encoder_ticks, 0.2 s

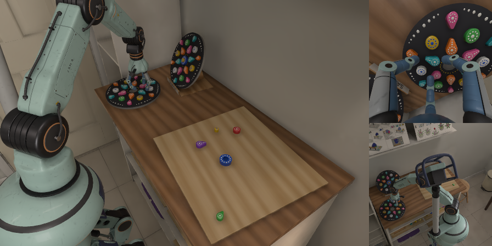R joints -41 39 87 -6 47 -65, 407 377 62, 0 3 -100, -34 94 3, 53, tips 0 -35 146, 30 17 147, -29 17 146. Torso joints 258. Base. Camera 66 -633 721, 37 66 -66, 85 -52 -5
1584,2487,3040,1980,2581,1305,53,0,-35,146,30,17,147,-29,17,146,258,0,0,2048

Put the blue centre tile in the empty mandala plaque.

1637,2419,3168,1983,2525,1266,53,0,-34,147,30,18,147,-29,17,146,258,0,0,2048
